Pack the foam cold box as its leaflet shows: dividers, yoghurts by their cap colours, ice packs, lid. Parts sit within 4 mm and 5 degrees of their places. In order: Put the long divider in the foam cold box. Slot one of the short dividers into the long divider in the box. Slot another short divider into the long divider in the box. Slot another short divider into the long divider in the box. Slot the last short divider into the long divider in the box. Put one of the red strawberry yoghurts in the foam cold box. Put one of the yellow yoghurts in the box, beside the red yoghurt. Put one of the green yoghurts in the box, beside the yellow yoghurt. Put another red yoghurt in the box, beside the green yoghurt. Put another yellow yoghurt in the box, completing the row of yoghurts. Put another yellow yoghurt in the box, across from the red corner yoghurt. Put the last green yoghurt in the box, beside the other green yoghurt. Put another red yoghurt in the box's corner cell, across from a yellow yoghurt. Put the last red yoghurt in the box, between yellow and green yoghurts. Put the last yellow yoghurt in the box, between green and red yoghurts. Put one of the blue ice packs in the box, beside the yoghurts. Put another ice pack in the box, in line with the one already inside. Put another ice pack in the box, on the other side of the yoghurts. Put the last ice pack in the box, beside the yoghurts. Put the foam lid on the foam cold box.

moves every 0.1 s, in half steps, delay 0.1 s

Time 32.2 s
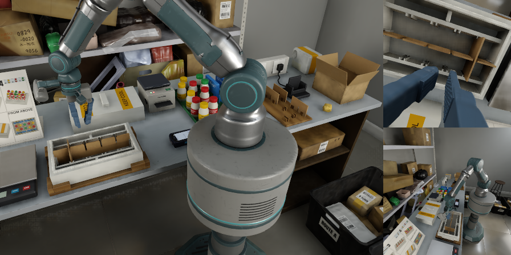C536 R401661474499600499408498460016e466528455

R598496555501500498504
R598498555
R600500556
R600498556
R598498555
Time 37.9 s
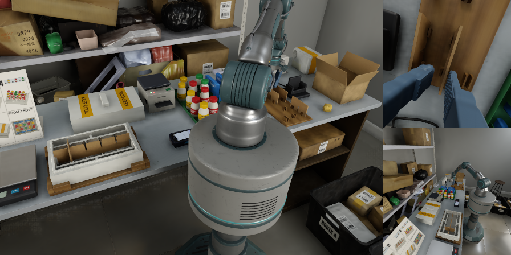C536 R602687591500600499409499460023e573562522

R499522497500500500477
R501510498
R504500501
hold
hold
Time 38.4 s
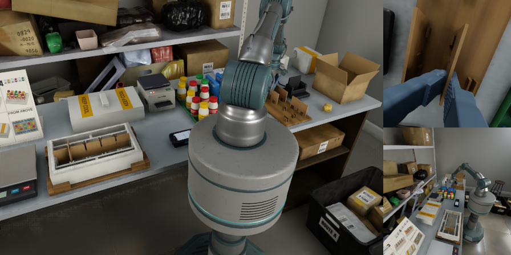C536 R602690591499600499409499460003e574565523

hold
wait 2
R498494499
R498476499
R498452496
R496422495
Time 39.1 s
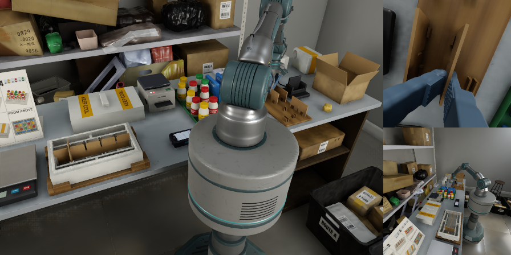C536 R602687591500600499409499460003e573561522

R491404492
R470402480
R446416466
R424440455
R412462447
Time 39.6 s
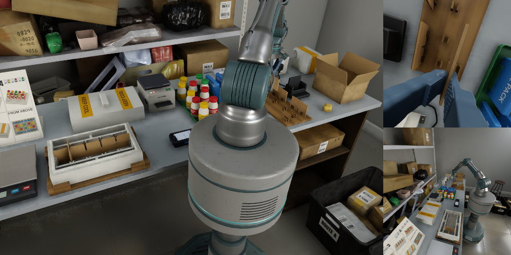C536 R594665586500600500409500460003e566541513

R407480444
R406490443
R404498442
R404498442
R406498443
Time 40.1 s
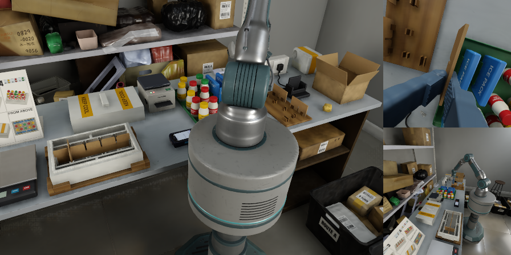C536 R569662571500600499409500460003e553527506

R406498443
R404498442
R404498442
R404498442
R406498443
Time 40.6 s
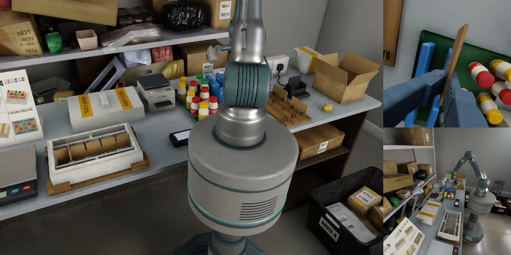C536 R544662556501600499408500460003e539519499

R406498443
R404498442
R404498442
R404498442
R406498443
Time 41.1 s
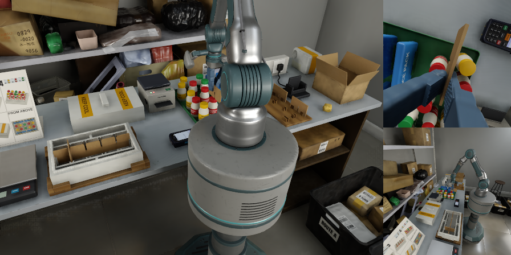C536 R518662541501600499408501460003e525515492

R406498443
R406498443
R404498442
R404496442
R406498443
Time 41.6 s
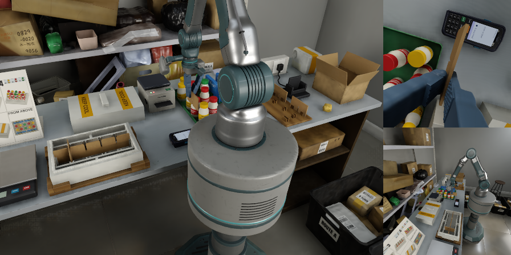C536 R493662526501600500408501460003e511513484

R406498443499500504500
R406498443
R406498443
R405498445
R405498445
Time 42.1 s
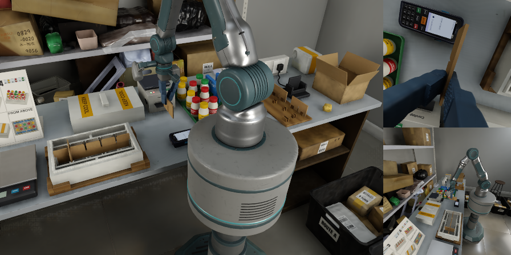C536 R468662511500600500408500460003e497514475

R406496443
R406496443
R406498443
R406498443
R406498443
